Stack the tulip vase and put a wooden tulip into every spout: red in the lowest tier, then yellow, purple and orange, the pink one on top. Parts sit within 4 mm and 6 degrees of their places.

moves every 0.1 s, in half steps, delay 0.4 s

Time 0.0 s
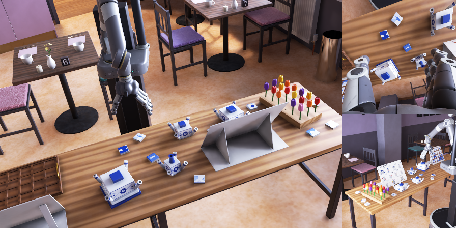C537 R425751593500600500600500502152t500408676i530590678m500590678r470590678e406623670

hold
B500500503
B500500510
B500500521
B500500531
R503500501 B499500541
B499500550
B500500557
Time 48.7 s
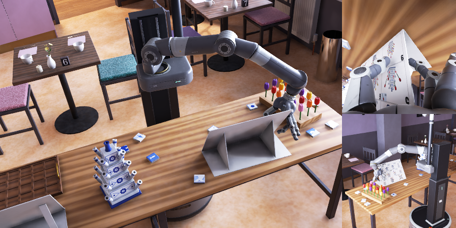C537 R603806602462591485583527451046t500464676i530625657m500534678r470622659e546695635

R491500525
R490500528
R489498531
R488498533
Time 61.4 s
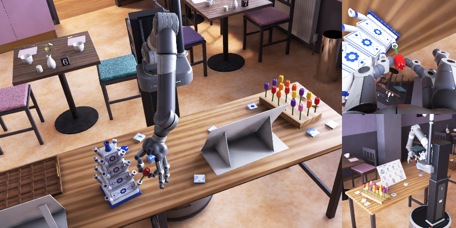C537 R442786520458589481584529454023t500475675i530595676m500522677r470600675e478648595

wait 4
R498500501t500505499m500494498
Rt500500501m500499500
Rt500498500m500501500
Rt500497500m500503500
Rt500496499m500504500
R504494498t500492500i500509496m500509500r500507496
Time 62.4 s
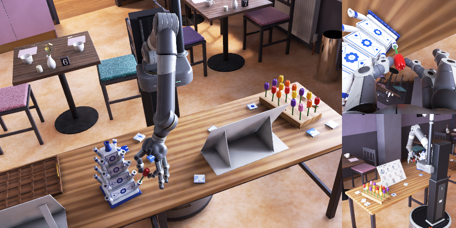C537 R441786520458589480584529454024t500475675i530595676m500522677r470600675e478648595

R516474496i500517491m500509500r500514491
R528454495t500494500i500521487r500519487
R538444497i500518487r500517488
R546444502t500498500i500512491r500512491
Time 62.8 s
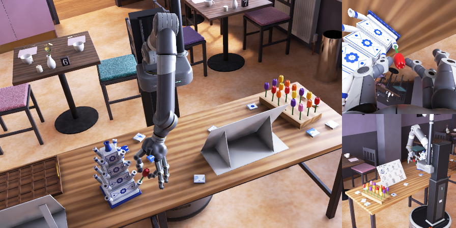C537 R441786520458589480584529454029t500472676i530595676m500525678r470600675e478648595

R567446515i500509493r500507494
R585450527i500506495
R595454536
R591462536r500503497
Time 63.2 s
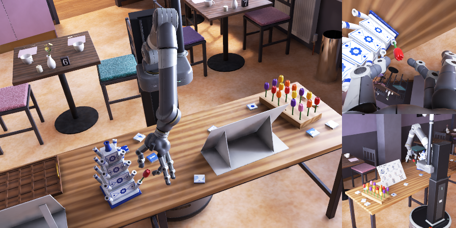C537 R446779519458589480584529454044t500465676i530612667m500533678r470615665e478643599

R555478522i500502498r500504496
Ri500503497
hold
hold
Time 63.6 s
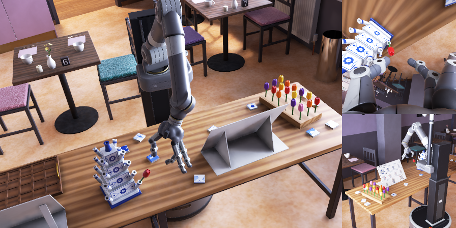C537 R461767523458589480584529454046t500464676i530624658m500533678r470622660e483637609

hold
Ri500504496
R524492510
R563478526499500498500
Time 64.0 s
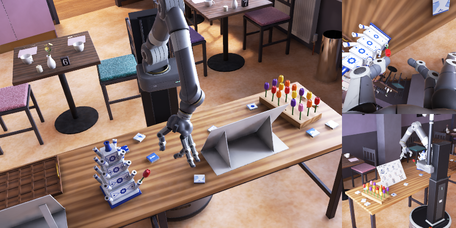C537 R471764527458589480584529454046t500464676i530622659m500534678r470622660e485636612

R591468542501496497500
R597468546503486497500
R597472544502480495500
R596474547501478493500
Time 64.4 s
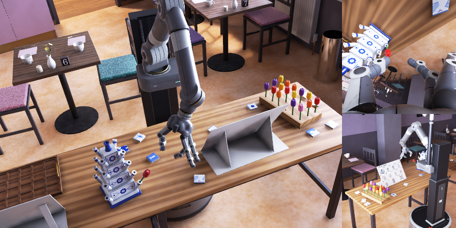C537 R473763528458589481584529454046t500464676i530622659m500534678r470622660e486635613

R599476550503476492500
R596478548504476494500
R596480547504474494500
R596484548503474492500
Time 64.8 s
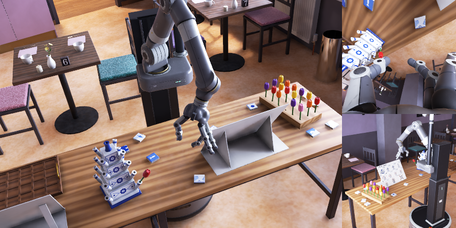C537 R494756537463590477588527462046t500464676i530622659m500534678r470622660e488631622

R598486552503474492500
R595488551503472492500
R595490551502472490500
R596492553504470490500
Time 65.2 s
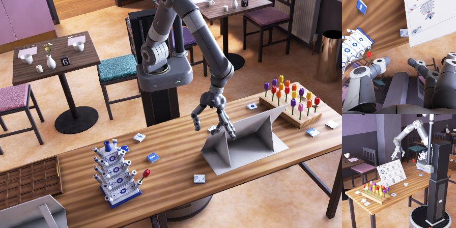C537 R515751548472592473595523480046t500464676i530622659m500534678r470622660e488627629

R596494553505470491500
R596498553503470492500
R594502554503470492500
R594502554502470490500
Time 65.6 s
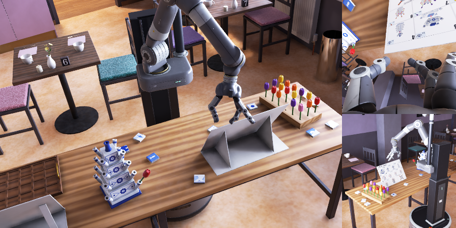C537 R537749559483594470598518501046t500464676i530622659m500534678r470622660e489626634

R594502554502470490500
R595506556503470492500
R595510556503468492500e531514502
R592512555502468490500
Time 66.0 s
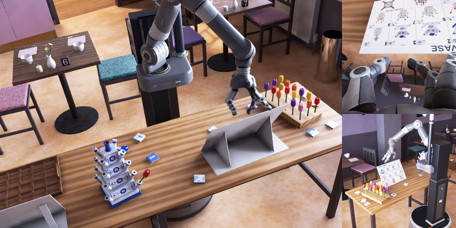C537 R559748571496595470596512524046t500464676i530622659m500534678r470622660e493627635

R591514557502470490500
R592516555503470492500
R592520555503470492500
R590522555502470490500
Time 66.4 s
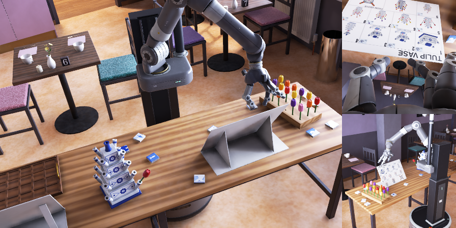C537 R580750583508596472589506546046t500464676i530622659m500534678r470622660e499630636

R590522555501470491500
R590524555501470493500
R589528556503472492500
R588532554503472492500
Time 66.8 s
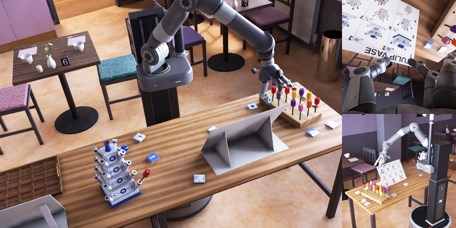C537 R601753596519596478576500565046t500464676i530622659m500534678r470622660e507635634

R589532556503472492500
R589534556501474493500
R585538553501476493500
R586540555503476492500
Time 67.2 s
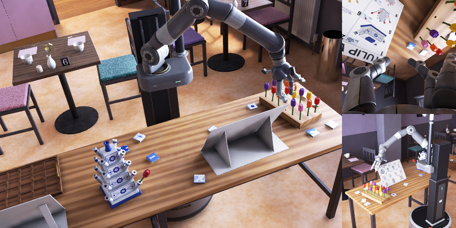C537 R621759608528595484560496580046t500464676i530622659m500534678r470622660e517644632

R585542553503476492500
R585544553501476493500
R583546552501482493500
R578548552
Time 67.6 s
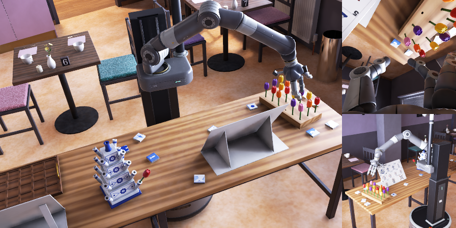C537 R641766621534594492542493590046t500464676i530622659m500534678r470622660e529658631

R560546540500496496500
R535540522
R516526506499500498500
R504512500
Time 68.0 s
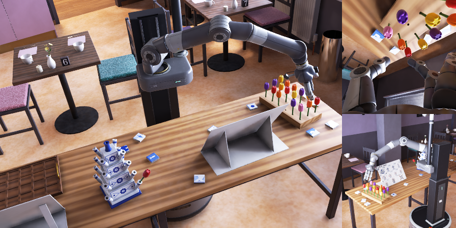C537 R660776633538593500527489596046t500464676i530622659m500534678r470622660e541677634

hold
hold
hold
hold
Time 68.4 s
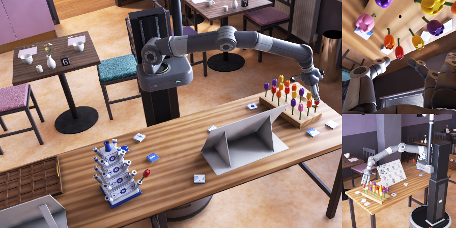C537 R669784639539592501525489596046t500464676i530622659m500534678r470622660e547692640

R504512505t500503500i500503498m500497500r500503497
R510524509t500504500m500496500
R508536508t500504500
R503540501t500504500m500496500
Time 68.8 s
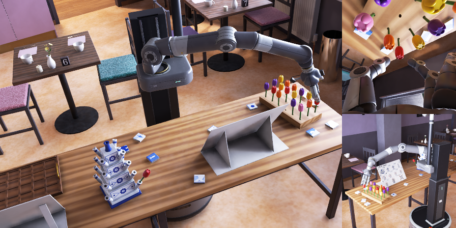C537 R669784639539592500525489596046t500464676i530622659m500534678r470622660e547692640

R500532500t500504500m500496500
R500520500t500504500
Rt500504500m500496500
R498502501t500504501m500496501
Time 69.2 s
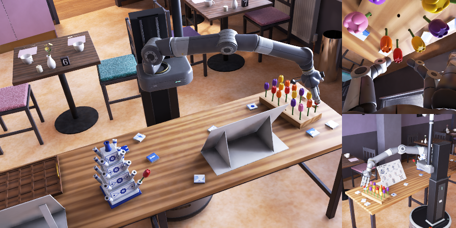C537 R670788640539592500525489596041t500467675i530624658m500531678r470621660e549697642

Rt500504501
Rt500504500m500496500
R500496500t500505500m500494500
R500490500t500502499m500497499
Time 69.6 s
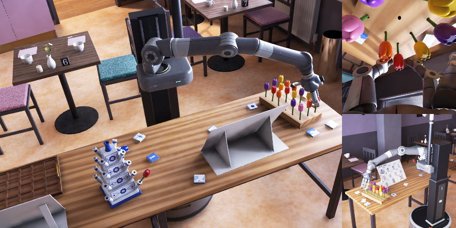C537 R670794640539592500525489596032t500472675i530625657m500526678r470621661e549701642

R500470500t500505498i500497503m500492497r500502498
R499448498502502499500t500509497i500493506m500486495r500498502
R498424496502506499500t500510496i500493506m500485494r500494505
R495414489504512500500t500510497i500492506m500485495r500492506
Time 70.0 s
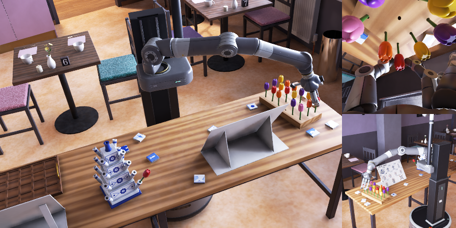C537 R670794640539592500525489596025t500475676i530625657m500523679r470621661e549700642

R491418467509522501500i500492506r500492506
R486430445512530502500i500492506r500494504
R480438432512534502500i500492505r500494504
R476446432513536501500i500492505
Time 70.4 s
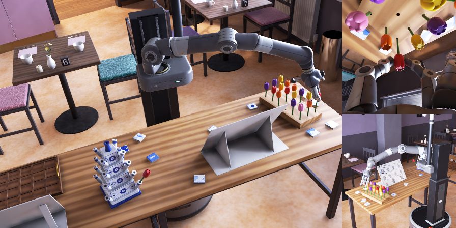C537 R670786640539592500526488596023t500476676i530621661m500522678r470619662e548693642

R473452431513536499500i500492505r500495503
R471454430513536499500i500492505
R468456433513536499500i500492504r500497502
R467458436513536499500i500495502r500497502
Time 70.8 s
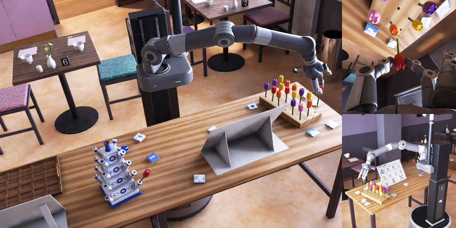C537 R668768630539592499546481587023t500476676i530610668m500522678r470609669e544683637

R465462437511536500500
R463464437513536499500i500496501r500499500
R460464441512536497500
R458466442512536497500
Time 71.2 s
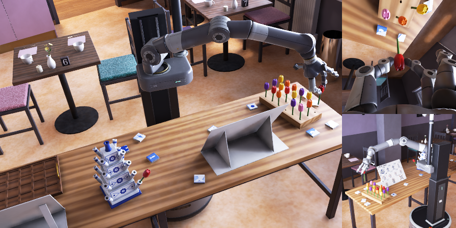C537 R662759616540592497565474571022t500476676i530602673m500522678r470605672e538673631

R455466445512534497500r500497501
R455468445512534497500
R454470448512536497500r500495502
R451472451514536496500r500495502
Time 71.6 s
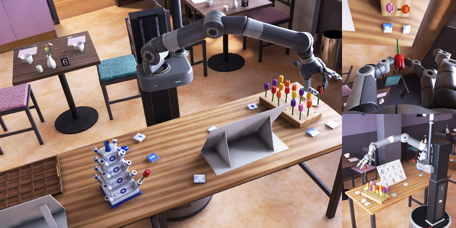C537 R653749601540591494583466544022t500476676i530595676m500522678r470602673e531664626

R450472454514536496500
R450472454512534497500
R449474456512534497500
R445476458514536496500
